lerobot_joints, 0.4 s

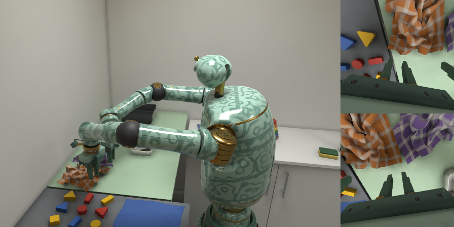R joints 108 0 -110 60 -102 91 30, 586 10 72, -1 0 -100, 1 -100 0, 25. L joints 117 19 -124 70 -89 80 -3, 616 151 75, 0 0 -100, -40 -92 0, 26. Torso joints 228. Base. Camera 145 1188 857, 13 -91 -40, -99 -15 3
{"right_j1.pos": 108.2, "right_j2.pos": -0.3, "right_j3.pos": -109.5, "right_j4.pos": 60.0, "right_j5.pos": -101.9, "right_j6.pos": 90.6, "right_j7.pos": 30.4, "right_grip.pos": 22, "left_j1.pos": 116.8, "left_j2.pos": 18.5, "left_j3.pos": -124.1, "left_j4.pos": 70.5, "left_j5.pos": -88.9, "left_j6.pos": 80.0, "left_j7.pos": -2.8, "left_grip.pos": 24, "t1.pos": 227.9, "forward.pos": 0.0, "left.pos": 0.0, "turn_left.pos": 0.0}

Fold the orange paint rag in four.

{"right_j1.pos": 108.3, "right_j2.pos": -0.3, "right_j3.pos": -109.5, "right_j4.pos": 60.3, "right_j5.pos": -101.9, "right_j6.pos": 90.6, "right_j7.pos": 30.6, "right_grip.pos": 22, "left_j1.pos": 116.9, "left_j2.pos": 18.6, "left_j3.pos": -124.1, "left_j4.pos": 70.7, "left_j5.pos": -88.9, "left_j6.pos": 80.0, "left_j7.pos": -2.7, "left_grip.pos": 24, "t1.pos": 228.0, "forward.pos": 17.2, "left.pos": 0.0, "turn_left.pos": 0.0}
